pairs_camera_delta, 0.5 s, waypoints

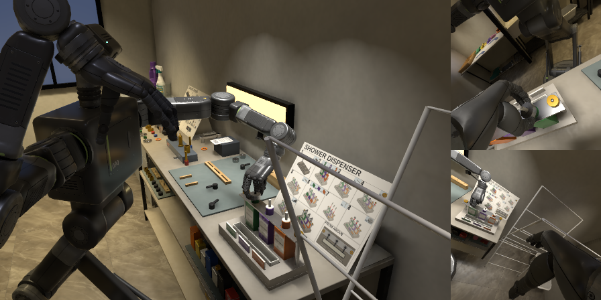R -153 -27 581, 2 93 37, 97 -11 22, 96, tips 15 -12 123, 21 106 124, 4 106 125, -13 107 122, -28 104 102. L 103 150 1148, 2 93 36, 82 -22 52, 28, tips 15 -26 124, 23 -69 125, 6 -68 125, -10 -43 56, -22 -42 51. Base. Camera 736, -2 -93 -37

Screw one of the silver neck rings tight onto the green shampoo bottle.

R: position x=+0 y=+0 z=+0 rotation rx=+0.1 ry=+0.0 rz=+0.0 thumb thumb_x=+0 thumb_y=+0 thumb_z=+0 | L: position x=+0 y=+0 z=-1 rotation rx=+1.3 ry=+29.6 rz=+11.9 grip=+3 thumb thumb_x=+0 thumb_y=+1 thumb_z=+0 index index_x=+0 index_y=-1 index_z=+0 middle middle_x=+0 middle_y=-2 middle_z=+0 ring ring_x=+0 ring_y=+0 ring_z=+0 little little_x=+0 little_y=+0 little_z=+0 | base forward=+0 left=+0 turn_left=+0.0
